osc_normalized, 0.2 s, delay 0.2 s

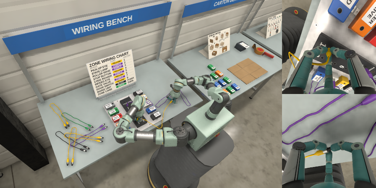R 417 -148 37, 0 0 -100, -72 -69 0, 13, tips 0 -16 131, 11 7 130, -13 7 131. L 412 257 71, -3 1 -100, 52 86 -1, 9, tips 0 12 147, 10 -6 147, -11 -7 146. Base. Camera -163 764 1332, 48 -42 -77, -58 -81 9

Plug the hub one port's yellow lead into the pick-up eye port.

[0.029, 0.103, 0.248, 0.343, 0.026, -0.118, 1.00, 0.000, 0.000, 0.000, 0.000, 0.000, 0.000, 0.000, 0.000, 0.000, 0.000, 0.000, 0.000, 0.000, 0.000, 0.000, 0.76, 0.000, 0.027, -0.002, 0.022, -0.007, -0.001, -0.020, -0.007, -0.001, 0.000, 0.000, 0.000]
